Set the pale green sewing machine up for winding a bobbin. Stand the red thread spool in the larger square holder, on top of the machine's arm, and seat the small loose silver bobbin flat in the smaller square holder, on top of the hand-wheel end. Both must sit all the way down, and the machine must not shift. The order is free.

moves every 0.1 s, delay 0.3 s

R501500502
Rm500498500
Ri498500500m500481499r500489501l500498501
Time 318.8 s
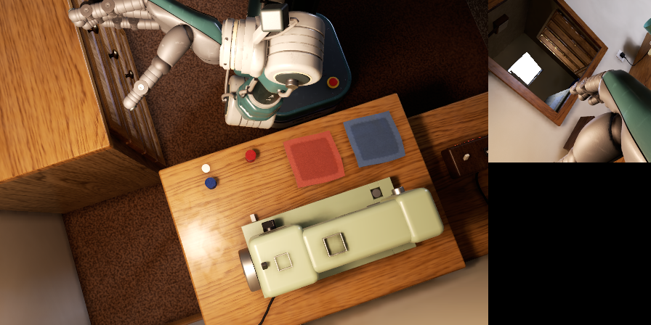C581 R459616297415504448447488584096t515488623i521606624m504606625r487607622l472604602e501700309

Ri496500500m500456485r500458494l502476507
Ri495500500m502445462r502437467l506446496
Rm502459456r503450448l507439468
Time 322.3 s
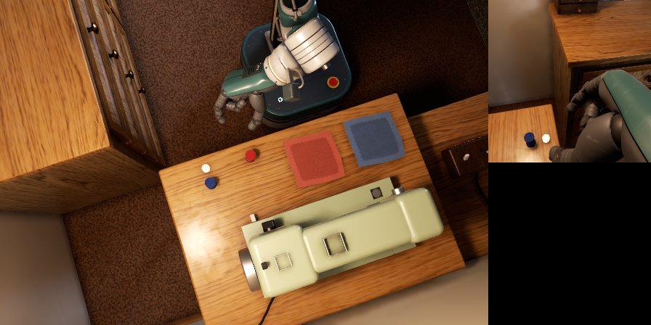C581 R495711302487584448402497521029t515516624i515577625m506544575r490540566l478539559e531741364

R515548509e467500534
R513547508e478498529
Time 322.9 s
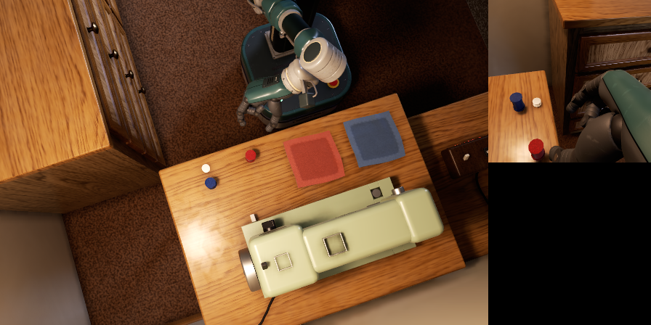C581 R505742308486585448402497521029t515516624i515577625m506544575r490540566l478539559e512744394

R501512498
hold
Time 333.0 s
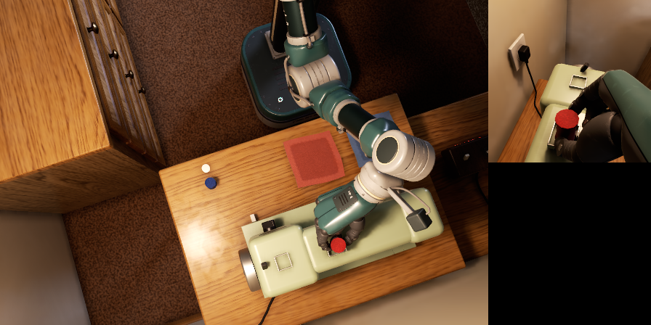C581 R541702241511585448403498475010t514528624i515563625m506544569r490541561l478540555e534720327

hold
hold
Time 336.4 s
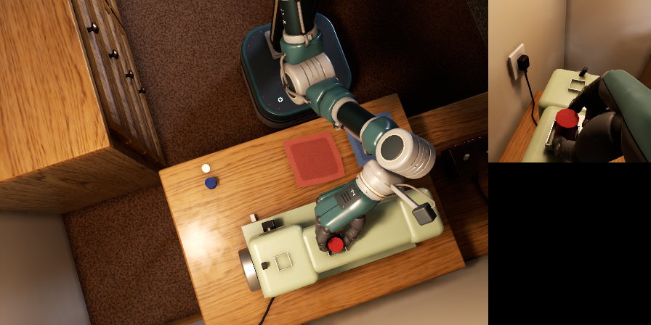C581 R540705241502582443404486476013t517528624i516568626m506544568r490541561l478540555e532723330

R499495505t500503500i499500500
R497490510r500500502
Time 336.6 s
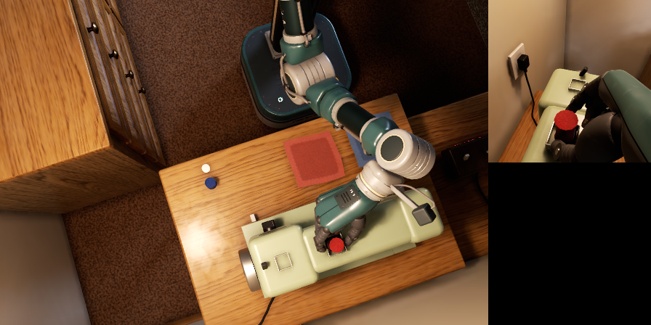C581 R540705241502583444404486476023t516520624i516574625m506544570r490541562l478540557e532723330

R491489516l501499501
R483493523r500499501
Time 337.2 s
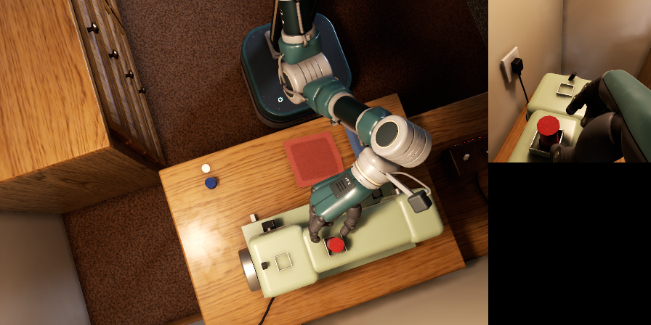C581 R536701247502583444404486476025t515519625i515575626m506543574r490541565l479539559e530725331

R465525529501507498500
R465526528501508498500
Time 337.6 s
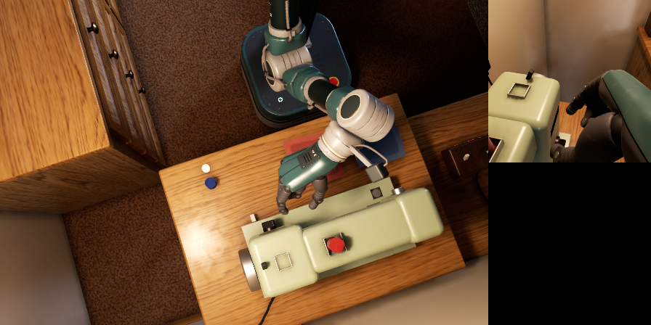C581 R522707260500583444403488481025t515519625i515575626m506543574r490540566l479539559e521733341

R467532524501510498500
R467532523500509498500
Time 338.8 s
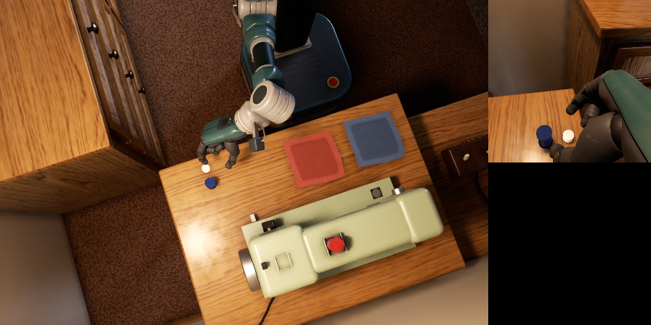C581 R479751287490585448401498516025t515519625i515575626m506544574r490540566l479539559e504745385

R496526501
R499519500
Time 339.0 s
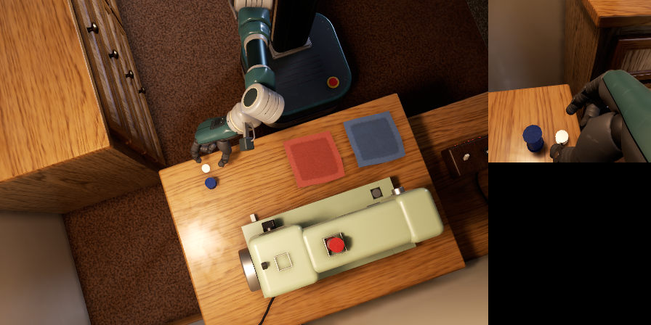C581 R475760290489585448401498516025t515519625i515575626m506544574r490540566l479539559e500744391

R500511500
hold
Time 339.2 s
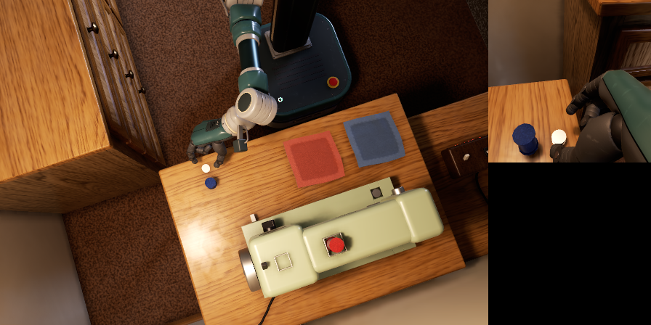C581 R472767290489585448401498516025t515519625i515575626m506544574r490540566l479539559e496743393

hold
hold
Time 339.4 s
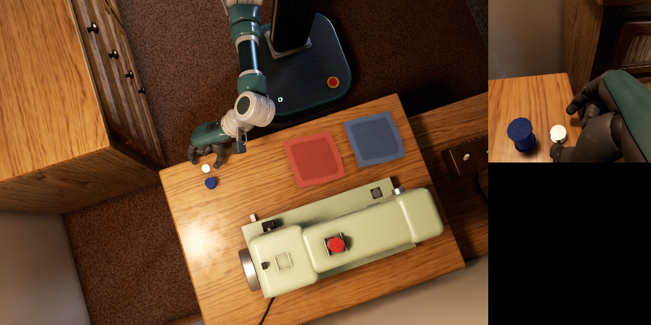C581 R472771290489585448401498516025t515519625i515575626m506544574r490540566l479539559e497743393

hold
hold
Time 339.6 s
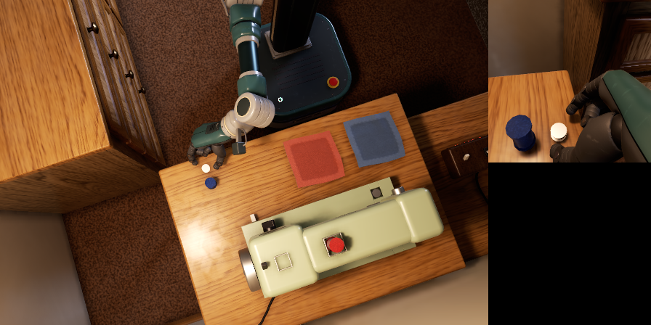C581 R472772290489585448401498516025t515519625i515575626m506544574r490540566l479539559e497743394

R501500500
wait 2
R501501500t500502500i500498500
R500502499t500503500i500497500
R500503498t500505499i500494499m500500498r500500498l500500498
R500503498t500502500i500497500m500500501r499500500l500500501
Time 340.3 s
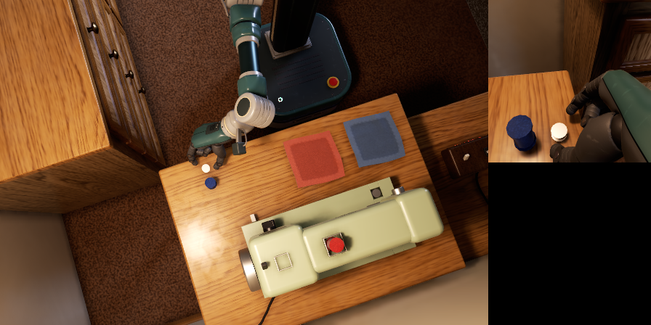C581 R472772290489585448401498516025t515519625i515575626m506544574r490540566l479539559e497743393

R500504498t500504499i500495499m500500499l500500499
R500505498t500499500i500501500m500500502r500500501l500500501
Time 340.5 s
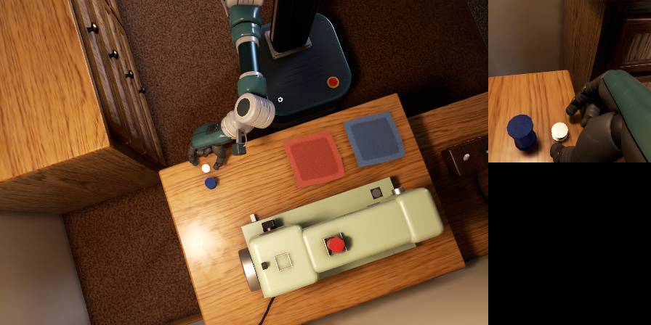C581 R472772289489585448401498516024t515520625i515574626m506543574r490540566l479539559e497743393

R500505499t500499500i500501500m500500501
R500504499
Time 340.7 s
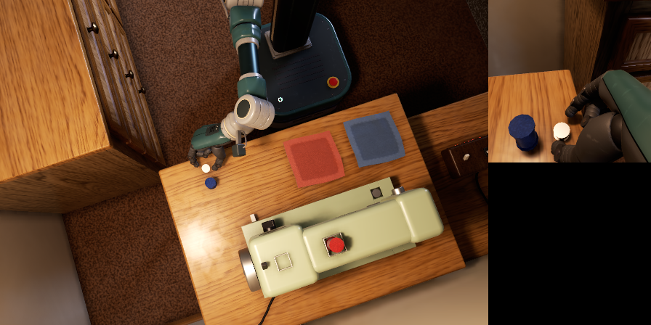C581 R472773289489585448401498516019t515523624i515570625m506543573r490540565l479539559e497743392

R500505500
R500505500
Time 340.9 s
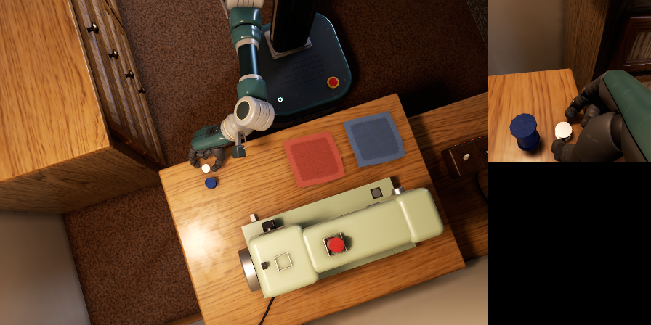C581 R471774288489585448401498516017t515524624i515569625m506543573r490540566l479539559e497743392

R501500501t499500500
hold
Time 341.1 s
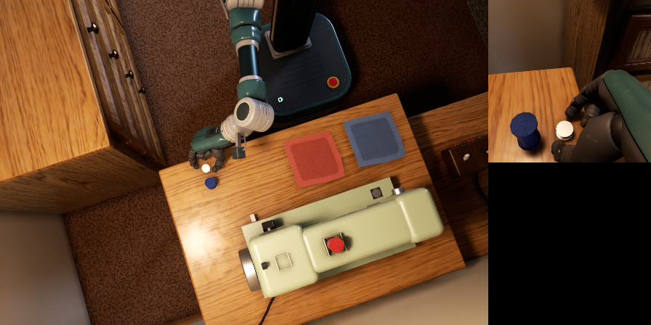C581 R471775288489585448401498516019t515523624i515571625m506543574r490540566l479539560e497743392

hold
hold
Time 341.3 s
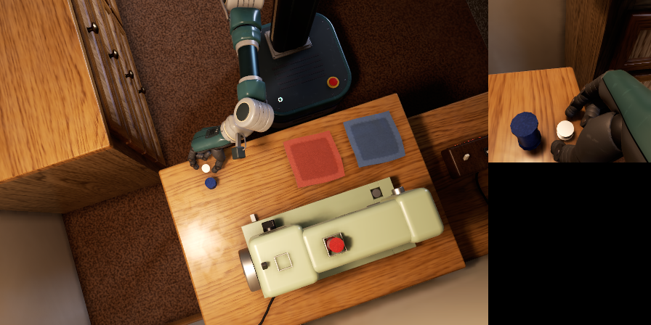C581 R471775288489584447401498516019t516523624i515571625m506543574r490540566l479539560e497743392

hold
hold
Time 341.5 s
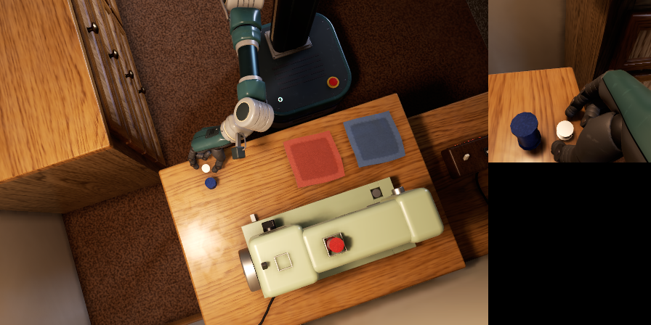C581 R471775288490585448401498516019t515523624i515571625m506543574r490540566l479539560e497743392

R500500501t500503500i500496500
Rt500504500
Ri500495500
Rt500503500i500495500
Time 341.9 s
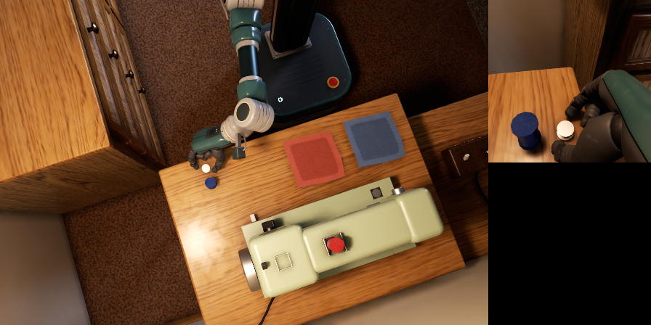C581 R471775288489585448401498516019t515523624i515571625m506543574r490540566l479539560e497743392

Rt500503500i500495500
R501500501t500503500i500495500
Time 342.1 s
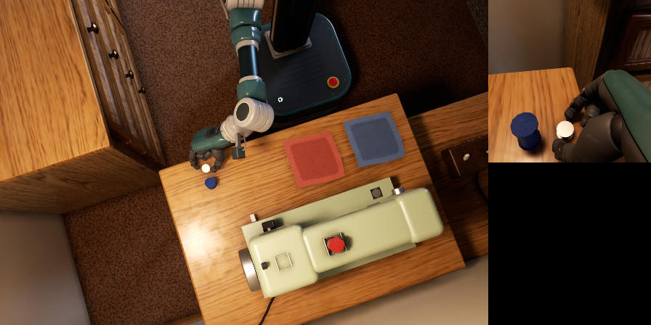C581 R471775288489585448401498516015t515526624i515568625m506543574r490540566l479539560e497743392

Rt500503500i500495500
Rt500501500i500499500
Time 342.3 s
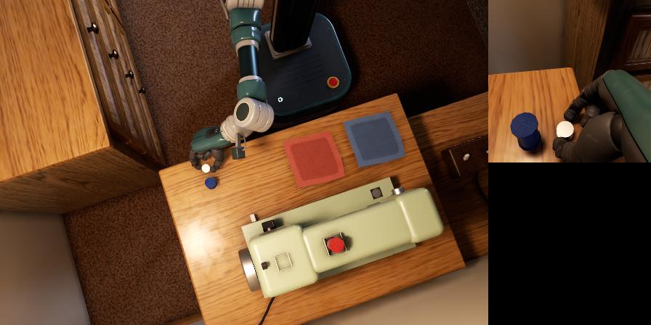C581 R471775288489585448401498516012t515527624i515565625m506543574r490540566l479539560e497743392

Ri500499499m500500499
Rr500500499l500500499
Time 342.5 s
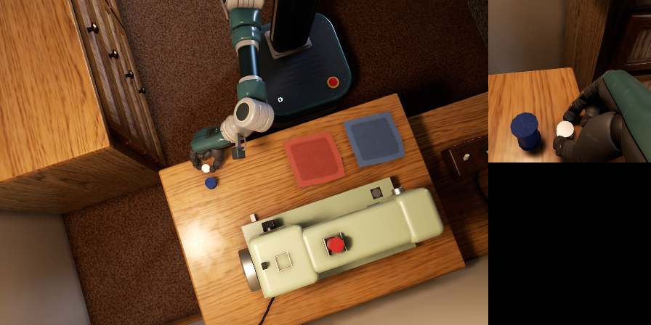C581 R471775288489585448401498516009t515528624i515563626m506543574r490540566l479539560e497743392

R500500501m500500498
R500499501
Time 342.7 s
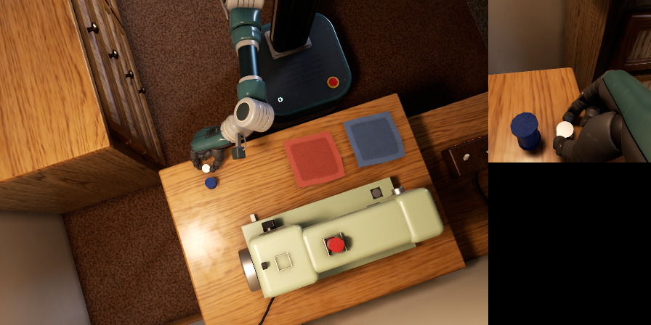C581 R471775288489585448401498516009t515528624i515562626m506543574r490540566l479539560e497743392

R500492501l501500499
R501483501
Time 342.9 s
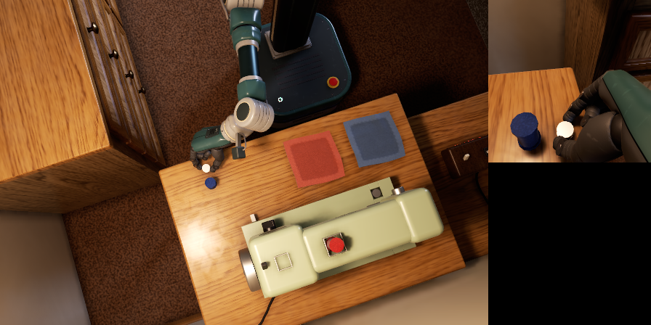C581 R471775288489585448401498516009t515528624i515562625m506543574r490540565l478539559e497743392

R502474502
R503466504r500501499
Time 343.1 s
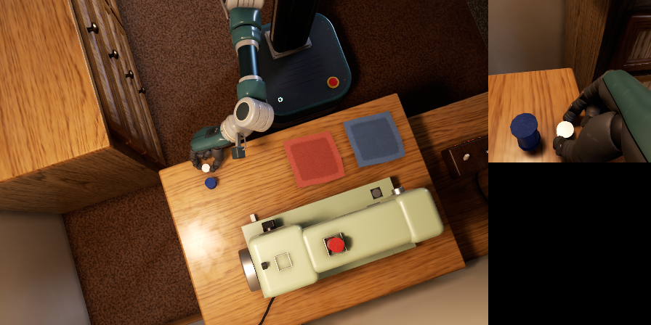C581 R471774288489585448401498516009t515528624i515562625m506543572r490540565l478539559e497743392

R505458505
R508453504i500499500
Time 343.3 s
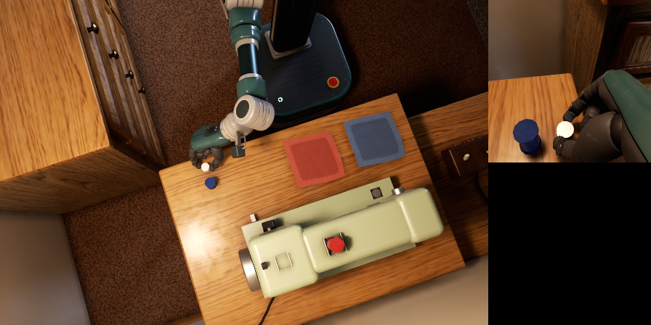C581 R471770288489585448401498516009t515528624i515562625m506543572r490540565l479539558e497743391

R512450502
R515450500500499500500e499500472
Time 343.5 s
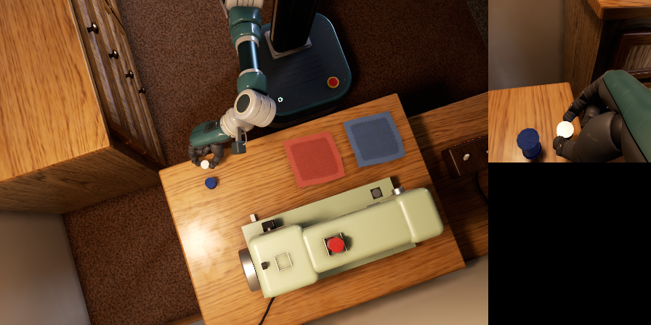C581 R472762289489585448401498516009t515528624i515562625m506543572r490540564l479539558e497743391

R519452496e500499463
R522454491
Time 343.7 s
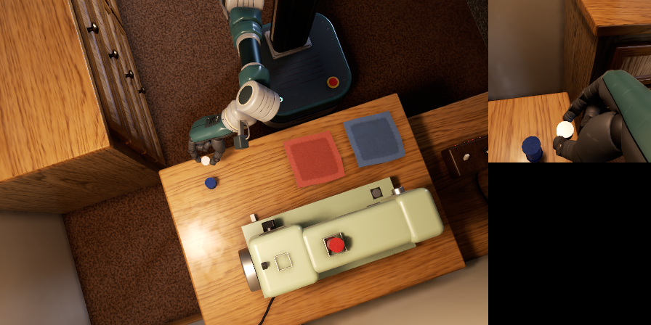C581 R474751289489585448401498516009t515528624i515562625m506543572r490541564l479539558e497743388

R525457485
R527460480500499500500e526493446
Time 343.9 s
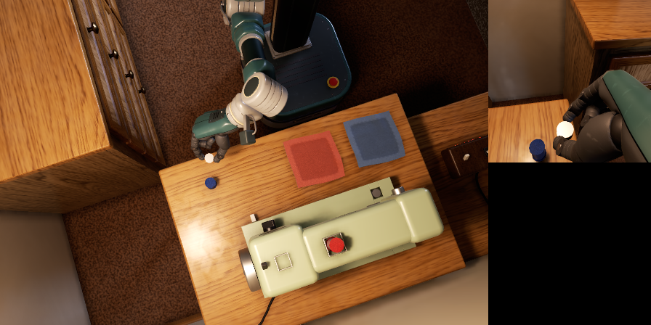C581 R477740289490585448401498516009t515528624i515562625m506543572r490541564l479539558e497743383

R528464475e544490448
R530467472e550486451
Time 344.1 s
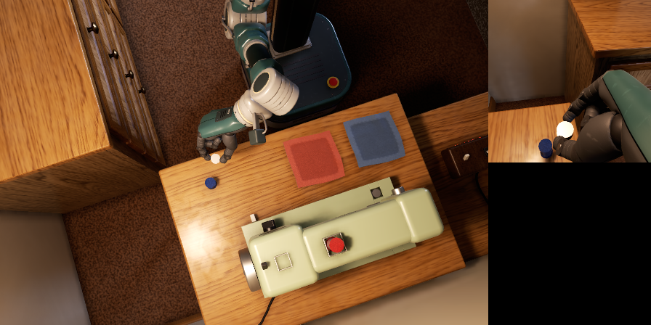C581 R481732287490585448401498516009t515528624i515562625m506543572r490541564l479539558e498743374

R530470469e543481455
R529473467500499500500e534478458
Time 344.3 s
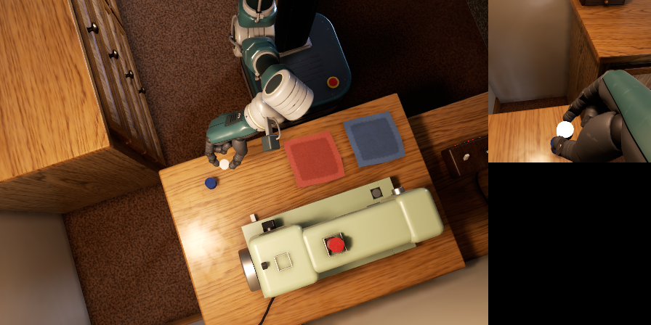C581 R486723283490585448401498515009t515528624i515562625m506543572r490541564l479539558e502742363

R529477464e527476461
R529480462
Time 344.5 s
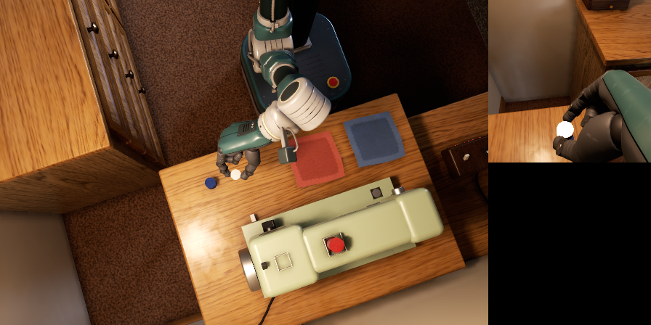C581 R494714274491585448401498515009t515528624i515562625m506543572r490541564l479539558e513739352

R529483462
R528487464499499500500
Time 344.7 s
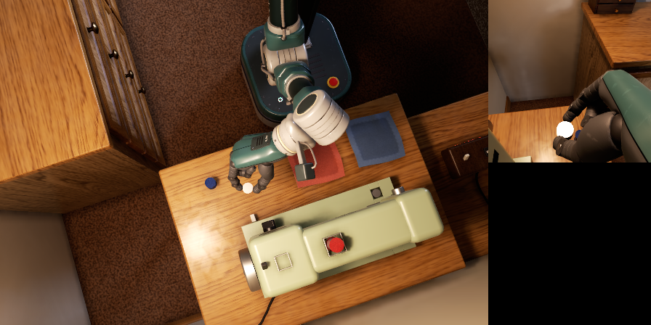C581 R500709267491585448401498514009t515528624i515562625m506543572r490541564l479539558e521734343

R524493468
R519497473
